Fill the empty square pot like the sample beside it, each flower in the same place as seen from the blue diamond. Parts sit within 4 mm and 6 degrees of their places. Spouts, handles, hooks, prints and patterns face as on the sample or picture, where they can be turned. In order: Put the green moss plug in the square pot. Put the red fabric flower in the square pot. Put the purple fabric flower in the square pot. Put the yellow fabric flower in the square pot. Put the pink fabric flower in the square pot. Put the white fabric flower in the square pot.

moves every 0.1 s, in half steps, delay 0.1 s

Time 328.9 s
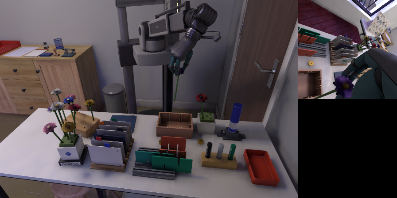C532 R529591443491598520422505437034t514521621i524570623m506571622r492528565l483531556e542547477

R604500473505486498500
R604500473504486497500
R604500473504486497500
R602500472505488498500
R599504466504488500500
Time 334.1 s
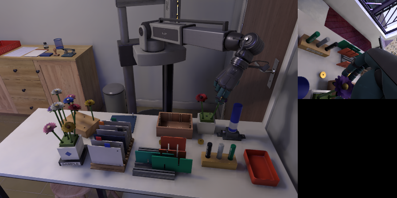C532 R568615424483596523436507423039t515518621i524573623m507573622r492528564l483531556e579566457

R480448491t500491500i500511500m500510500l500500508
R453448494498500499500t500494501r499502508l500500506
R422468505496500495500r499501506l500501508
R401494514496500495500m500502501l500501505
R394506519495500497500r500501503l500501504
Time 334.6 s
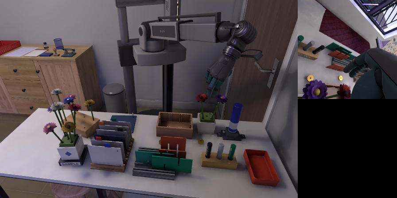C532 R556604424485597521436507423057t515511622i524584623m507583622r492530573l482531565e570557457

R392506518495500497500r500501503
R392506518495500497500r500501503l500501502
R395506517495500497500r500501503l500501502
R394508519497500498500l500501502
R395508517497500498500l500500503
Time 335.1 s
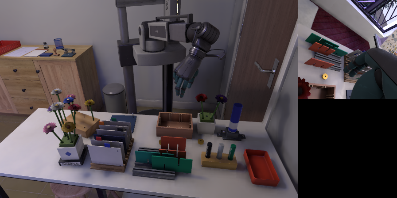C532 R527606429488598517437506423058t515511622i524584623m507584623r492531578l482532568e543559467

R395508517495500497500
R395506517495500497500
R394506519495500497500
R394508519495500497500
R394508519
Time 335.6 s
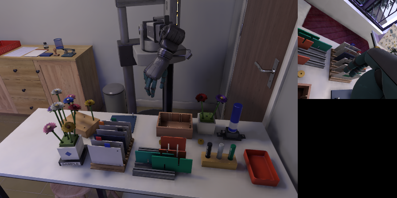C532 R498608434492599512437504422058t515511622i524584623m507584623r492531579l482532571e517561475

R395508517497500498500
R396508518495500497500
R395508520494502499500
R396506518494502499500
R395506517495500497500
